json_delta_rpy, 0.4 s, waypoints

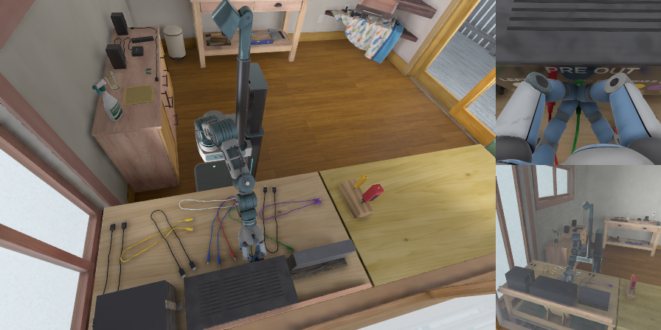R 4 782 86, -1 71 -71, 72 -49 -50, 6, tips 0 -10 152, 7 0 150, 0 15 155, -14 0 155. Base. Camera 140 970 1083, -18 -54 -82, -97 22 7

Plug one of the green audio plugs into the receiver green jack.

{"arm": {"position": {"x": 0.3, "y": 10.2, "z": 0.0}, "rotation": {"roll": 0.3, "pitch": -0.1, "yaw": -0.2}, "grip": 0.00, "thumb": {"thumb_x": 0.0, "thumb_y": 5.0, "thumb_z": -1.9}, "index": {"index_x": -8.1, "index_y": 0.0, "index_z": -4.8}, "middle": {"middle_x": 0.0, "middle_y": -18.0, "middle_z": -10.0}, "ring": {"ring_x": 18.9, "ring_y": 0.0, "ring_z": -10.0}}}
